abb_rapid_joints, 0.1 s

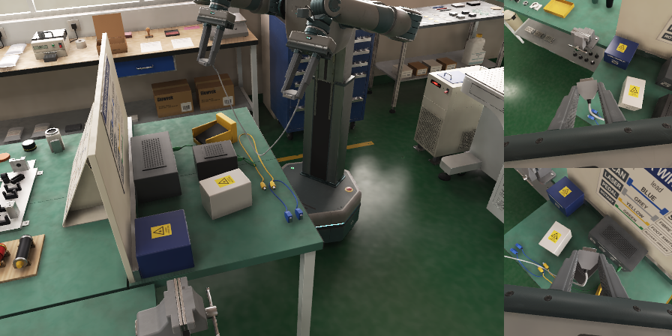R joints 106 12 -84 71 -104 89 60, 793 -20 470, 50 0 -87, -1 -100 0, 39. L joints 104 43 -83 71 -104 73 28, 864 376 474, 64 -1 -77, -2 -100 0, 38. Torso joints 811. Base. Camera 1770 939 968, -64 -51 -58, -60 80 -4
T_ROB_R: MoveAbsJ [106.5,11.6,-83.9,71.3,-103.7,89.1,59.8], vmax, fine, tool0;
T_ROB_R: g_MoveTo 38.7;
T_ROB_L: MoveAbsJ [103.5,42.5,-83.1,70.5,-104.4,72.8,28.2], vmax, fine, tool0;
T_ROB_L: g_MoveTo 37.8;
Set_torso [810.7];
Set_base [0.0,0.0,0.0];

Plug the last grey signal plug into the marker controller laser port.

T_ROB_R: MoveAbsJ [106.5,11.6,-83.9,71.4,-103.7,89.1,59.9], vmax, fine, tool0;
T_ROB_R: g_MoveTo 29.0;
T_ROB_L: MoveAbsJ [103.5,42.5,-83.1,70.6,-104.4,72.9,28.3], vmax, fine, tool0;
T_ROB_L: g_MoveTo 27.8;
Set_base [-0.1,-0.1,0.0];
